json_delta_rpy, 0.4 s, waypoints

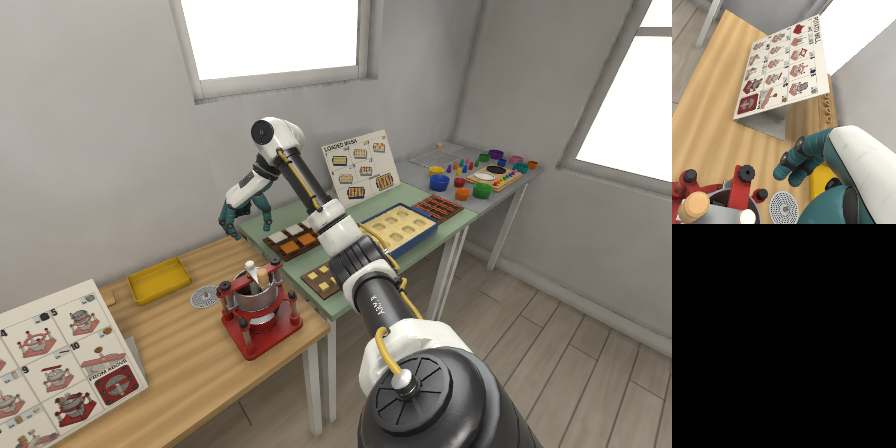R 495 -453 356, 0 -1 -100, 59 81 0, 54, tips 15 12 125, 24 78 125, 6 82 125, -10 40 66, -21 39 60. Base. Camera 39 -82 746, 43 -71 -56, -86 -52 0

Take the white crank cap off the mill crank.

{"arm": {"position": {"x": -54.6, "y": 9.0, "z": -50.0}, "rotation": {"roll": 0.5, "pitch": 0.2, "yaw": 7.7}, "grip": 0.39, "thumb": {"thumb_x": 0.0, "thumb_y": 9.5, "thumb_z": 0.0}, "index": {"index_x": 0.2, "index_y": -6.5, "index_z": 0.0}, "middle": {"middle_x": 0.0, "middle_y": -10.5, "middle_z": 0.0}, "ring": {"ring_x": -0.6, "ring_y": 0.1, "ring_z": 0.3}, "little": {"little_x": -0.3, "little_y": 0.0, "little_z": 0.2}}, "base": {"forward": 0.6, "left": 0.0, "turn_left": 0.0}}
